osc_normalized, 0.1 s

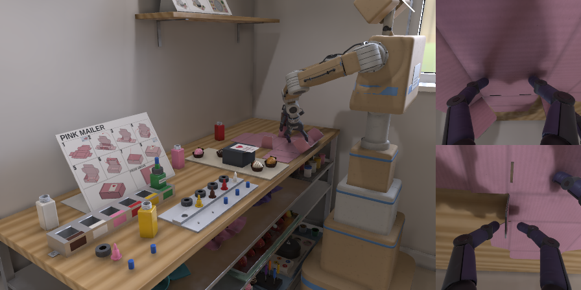R 515 -82 60, 25 1 -97, -4 100 0, 30, tips 0 -24 146, 0 23 146. L 395 -5 19, 1 -42 -91, 100 5 -1, 70, tips 0 44 146, 0 -43 147. Base. Camera -286 1677 578, 56 -77 -31, -81 -58 -1

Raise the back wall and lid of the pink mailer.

[0.000, 0.000, 0.000, 0.000, 0.000, 0.000, 0.52, 0.000, 0.000, 0.000, 0.000, 0.000, 0.000, 0.000, 0.000, 0.000, 0.000, 0.000, 0.000, -0.14, 0.000, 0.000, 0.000, 0.000, 0.000, 0.000, 0.000, 0.000, 0.000]
